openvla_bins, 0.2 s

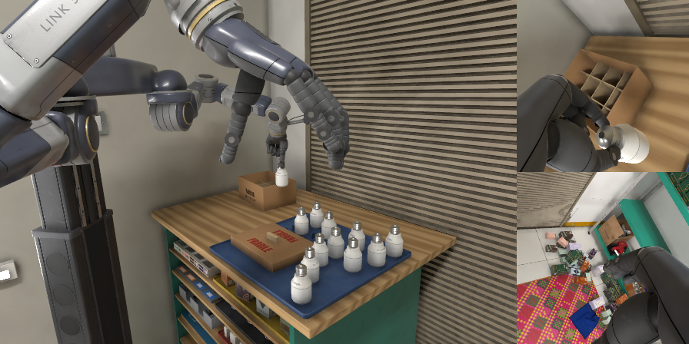R 23 -20 369, 4 97 25, 98 2 -22, 96, tips 15 -12 123, 21 106 124, 4 106 125, -13 107 122, -28 104 102. L 88 -34 1284, 4 97 25, 0 25 -97, 11, tips 15 -28 124, 15 -65 126, 6 -43 68, -10 -41 60, -21 -40 55. Base. Camera 510, -4 -97 -25

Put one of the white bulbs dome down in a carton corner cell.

128 128 128 128 128 128 255 128 128 128 128 128 128 128 128 128 128 128 128 128 128 128 121 120 163 128 130 129 0 128 128 128 128 128 128 128 128 128 128 128 128 128 128 128 128 128 128
